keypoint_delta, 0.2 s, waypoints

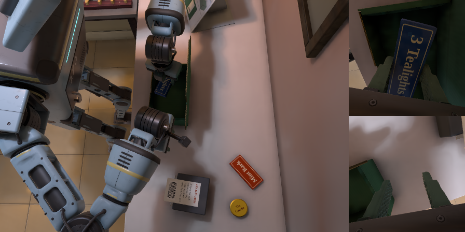R -95 867 195, 10 99 -1, -24 2 -97, 50. L -104 884 424, -1 100 0, 91 1 -41, 44. Base. Camera 1005, -8 95 30, 100 9 0

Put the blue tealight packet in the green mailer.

R500500500 L500521501497500500505501497 B500500500
